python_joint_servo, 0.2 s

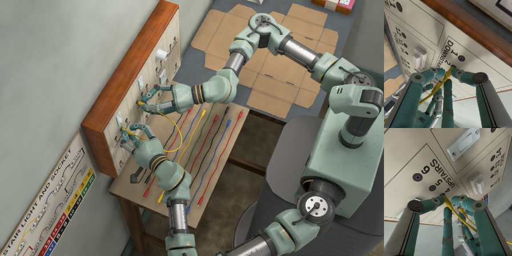R joints 90 21 -88 112 34 -72 -8, 625 74 349, 85 49 -20, -53 78 -32, 17, tips 0 -17 147, 14 8 147, -14 8 147. L joints 86 59 -79 119 48 -45 -48, 625 185 350, 85 -46 -26, 53 74 43, 15, tips 0 15 146, 13 -8 146, -13 -8 146. Torso joints 365. Base. Camera 155 766 1660, 20 -45 -87, -91 -41 0
right.servo_j([1.575, 0.373, -1.542, 1.947, 0.602, -1.250, -0.131])
right.gripper.move(0.017)
right.move_thumb(0.000, -0.017, 0.147)
right.move_index(0.014, 0.008, 0.147)
right.move_middle(-0.014, 0.008, 0.147)
left.servo_j([1.497, 1.027, -1.385, 2.072, 0.844, -0.778, -0.838])
left.gripper.move(0.015)
left.move_thumb(0.000, 0.015, 0.146)
left.move_index(0.013, -0.008, 0.146)
left.move_middle(-0.013, -0.008, 0.146)
torso.move(0.365)
base.move(0.000, 0.000, 0.000)

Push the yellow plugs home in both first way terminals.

right.gripper.move(0.008)
right.move_thumb(0.000, -0.012, 0.147)
right.move_index(0.010, 0.005, 0.147)
right.move_middle(-0.009, 0.006, 0.147)
left.gripper.move(0.007)
left.move_thumb(0.000, 0.010, 0.146)
left.move_index(0.009, -0.006, 0.146)
left.move_middle(-0.010, -0.006, 0.147)
